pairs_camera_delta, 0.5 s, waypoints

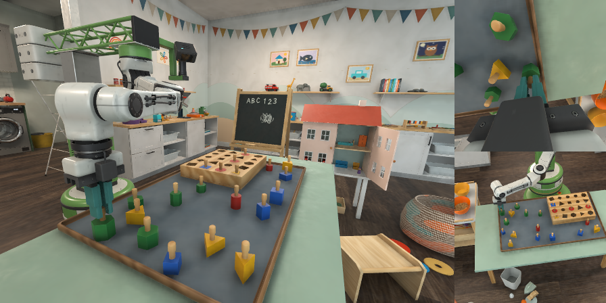R -273 125 441, -3 97 25, -46 21 -86, 12. Base. Camera 1050, 3 -97 -24

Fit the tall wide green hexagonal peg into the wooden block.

position x=+2 y=-42 z=-10 rotation rx=-0.1 ry=+0.0 rz=+0.0 grip=-12
